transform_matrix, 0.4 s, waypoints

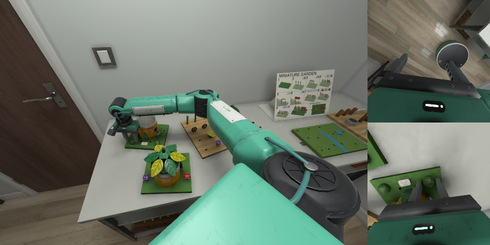R 667 -124 45, 0 0 -100, 68 73 0, 38. L 359 503 313, 0 0 -100, 0 -100 0, 110. Base. Head -38 42. Camera 121 -50 600, 58 -46 -67, -61 -79 0
right matrix: -0.734 0.679 -0.004 0.667 0.679 0.734 0.004 -0.124 0.005 0.001 -1.000 0.045; gripper: 0.038
left matrix: 1.000 0.000 -0.002 0.359 0.000 -1.000 -0.002 0.503 -0.002 0.002 -1.000 0.313; gripper: 0.110
base: 0.000 0.000 0.000
head: -0.662 0.735

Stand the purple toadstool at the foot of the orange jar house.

right matrix: -0.735 0.678 0.004 0.649 0.678 0.735 0.004 -0.148 0.000 0.006 -1.000 0.125
left matrix: 1.000 0.000 -0.001 0.360 0.000 -1.000 -0.001 0.504 -0.001 0.001 -1.000 0.313
